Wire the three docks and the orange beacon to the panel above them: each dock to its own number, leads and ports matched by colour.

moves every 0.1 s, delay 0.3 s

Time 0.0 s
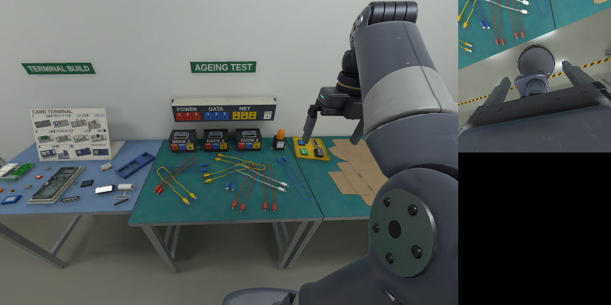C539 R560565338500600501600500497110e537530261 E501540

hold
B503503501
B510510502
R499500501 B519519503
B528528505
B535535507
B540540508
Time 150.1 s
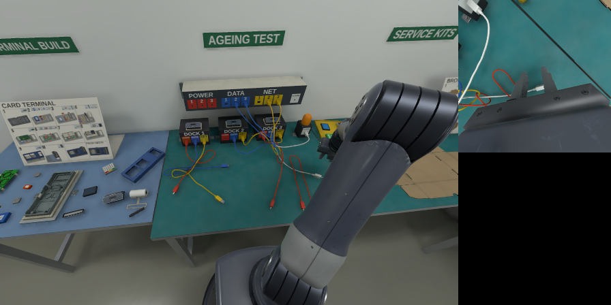C547 R603645373517593532589500453030e557538299 E494547

R495500466500531500500
R495501472499530500500
R494501477499531500500
R492501480500532500500
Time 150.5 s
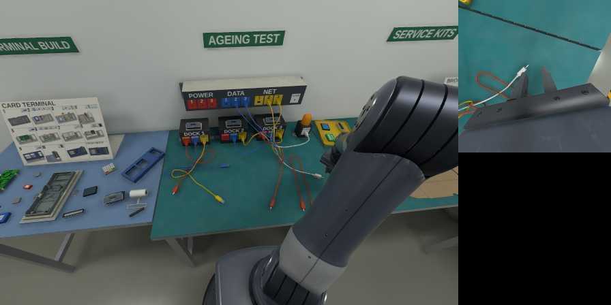C547 R602645353529593521559500420030e551533290 E494547

R491501483500531500500
R491501486500531500500
R491501490500530500500
R490501492500531500500
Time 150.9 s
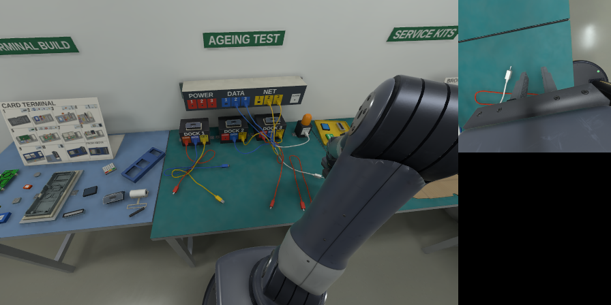C547 R599646342535593506518500402030e548532288 E494547

R489501493500531500500
R489501494500531500500
R489501495500531500500
R489501495500530500500
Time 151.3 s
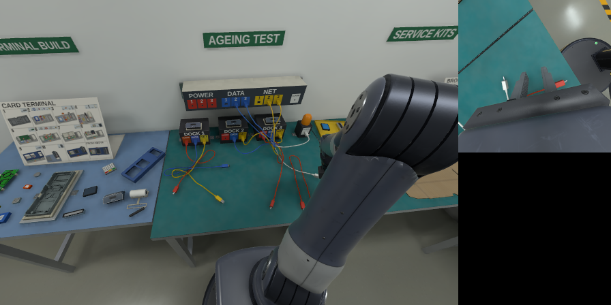C547 R595646337534594490473500404030e547532291 E494547

R489501495500530500500
R489500495500531500500
R488501494500531500500
R488501494501530500500
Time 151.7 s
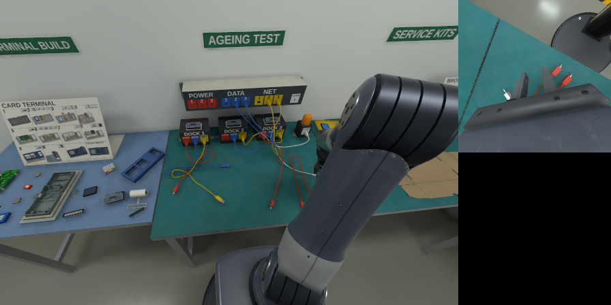C547 R590647335526594476432500426030e548534295 E494547

R489501495501530500500
R489501495500531500500
R489505495500529500500
R490511496500527500500
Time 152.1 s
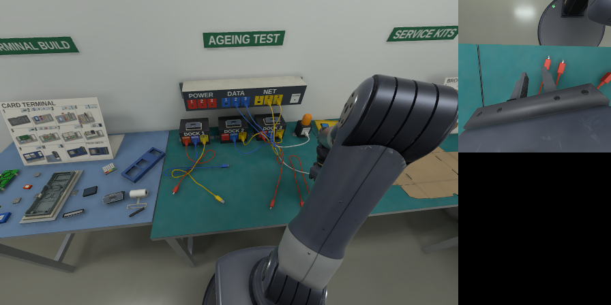C547 R585647333513594468407500464030e550535297 E494547

R493514497500520500500
R496514498500510500500
R499511499
R500506500
